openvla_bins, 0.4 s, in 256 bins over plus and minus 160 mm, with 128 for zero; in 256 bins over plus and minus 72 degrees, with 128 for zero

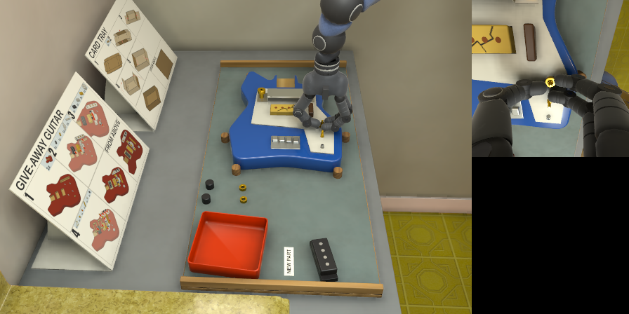R 229 -81 1346, 5 75 66, 99 5 -13, 5, tips 0 -17 159, 15 15 160, -15 7 158. Base. Camera 911, -5 -74 -67

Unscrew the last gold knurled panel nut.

132 127 129 124 75 80 0 128 128 128 128 128 128 128 128 128 128 128 128
